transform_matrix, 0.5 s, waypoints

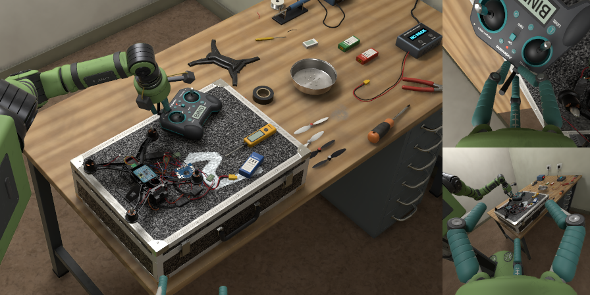R 494 -97 1187, -14 99 -7, 94 16 30, 102. L 281 609 904, 13 30 -95, 75 -66 -10, 34. Camera 621 -748 2250, -9 68 -73, 99 17 3
right matrix: -0.308 0.941 -0.142 0.494 0.021 0.155 0.988 -0.097 0.951 0.301 -0.067 1.187; gripper: 0.102
left matrix: 0.652 0.746 0.134 0.281 0.691 -0.658 0.298 0.609 0.311 -0.101 -0.945 0.904; gripper: 0.034

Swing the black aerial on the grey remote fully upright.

right matrix: -0.308 0.941 -0.142 0.494 0.023 0.156 0.987 -0.094 0.951 0.301 -0.069 1.187
left matrix: 0.689 0.714 0.126 0.276 0.661 -0.690 0.296 0.613 0.298 -0.120 -0.947 0.949; gripper: 0.035
